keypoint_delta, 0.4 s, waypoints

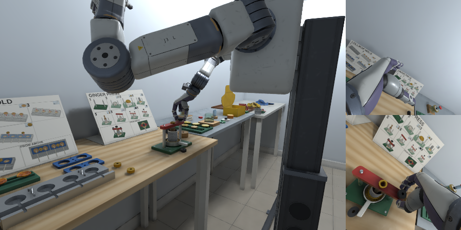R 45 222 1063, 2 100 -1, -78 2 63, 33, tips 15 23 124, 24 71 125, 6 71 125, -10 40 66, -22 39 60. L -219 -238 817, 17 34 92, 98 -9 -15, 96, tips 15 12 123, 21 -106 124, 4 -106 125, -13 -107 122, -28 -104 102. Base. Camera 368, 0 19 98, 100 -1 0

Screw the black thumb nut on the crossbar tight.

R501501501501500542496499460t500505500i500494500m500500500r500500500l500500500 L500500500 B500500500
